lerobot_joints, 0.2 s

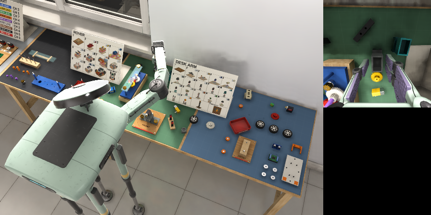R joints 37 104 -99 69 -73 86 29, 854 -34 83, 0 0 -100, 1 -100 0, 44. Torso joints 591. Base. Camera -420 -670 1669, 51 26 -82, 41 -91 -3
{"j1.pos": 37.4, "j2.pos": 104.1, "j3.pos": -99.4, "j4.pos": 69.0, "j5.pos": -73.5, "j6.pos": 86.5, "j7.pos": 29.4, "grip.pos": 37, "t1.pos": 590.6, "forward.pos": 0.0, "left.pos": 0.0, "turn_left.pos": 0.0}

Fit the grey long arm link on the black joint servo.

{"j1.pos": 37.4, "j2.pos": 103.5, "j3.pos": -99.8, "j4.pos": 69.3, "j5.pos": -73.8, "j6.pos": 85.9, "j7.pos": 29.5, "grip.pos": 37, "t1.pos": 590.6, "forward.pos": 0.0, "left.pos": -0.2, "turn_left.pos": 0.0}
